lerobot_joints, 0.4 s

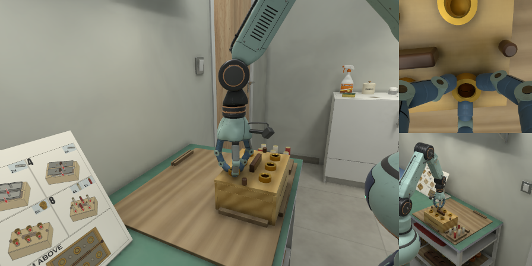R joints -33 32 114 -3 31 -35, 371 255 118, -1 1 -100, 32 95 1, 24, tips 0 -19 145, 17 11 145, -17 10 145. Torso joints 314. Base. Camera 42 701 399, 68 -66 -30, -71 -71 -5
{"j1.pos": -33.5, "j2.pos": 31.5, "j3.pos": 113.5, "j4.pos": -3.2, "j5.pos": 31.2, "j6.pos": -35.4, "grip.pos": 17, "thumb_x.pos": 0.0, "thumb_y.pos": -19.0, "thumb_z.pos": 145.0, "index_x.pos": 17.5, "index_y.pos": 11.0, "index_z.pos": 144.9, "middle_x.pos": -17.1, "middle_y.pos": 9.6, "middle_z.pos": 145.1, "t1.pos": 314.5, "forward.pos": 0.0, "left.pos": 0.0, "turn_left.pos": 0.0}

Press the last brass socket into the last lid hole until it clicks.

{"j1.pos": -33.3, "j2.pos": 34.3, "j3.pos": 112.9, "j4.pos": -3.5, "j5.pos": 29.1, "j6.pos": -35.2, "grip.pos": 22, "thumb_x.pos": 0.0, "thumb_y.pos": 15.7, "thumb_z.pos": 120.2, "index_x.pos": -23.7, "index_y.pos": -14.0, "index_z.pos": 105.4, "middle_x.pos": 24.7, "middle_y.pos": -14.4, "middle_z.pos": 104.4, "t1.pos": 313.9, "forward.pos": 0.1, "left.pos": 0.0, "turn_left.pos": 0.0}
